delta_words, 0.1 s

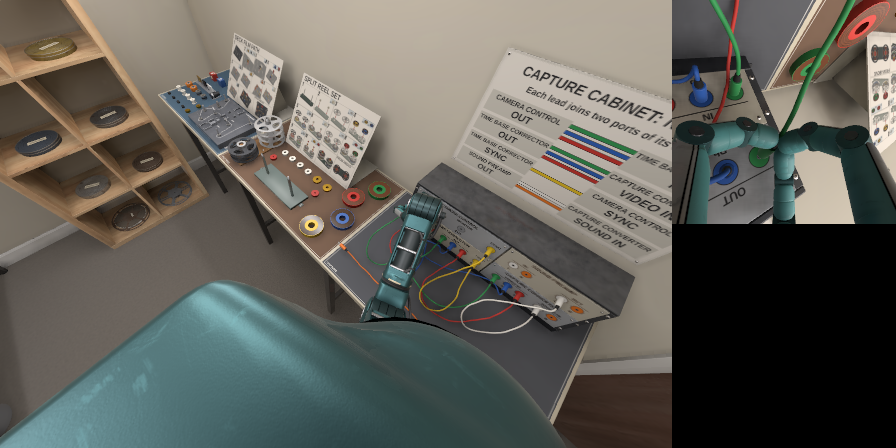R 236 617 470, 2 59 81, -47 -71 53, 2, tips 0 -15 137, 3 2 136, -9 5 135. Base. Camera 1614, 0 84 55, 100 0 0

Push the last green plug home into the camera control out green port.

R right 6 up 5 near 1 tipaway 1 cw 2 tipright 1 close 2t500506496i493496494m504498497 B500500500
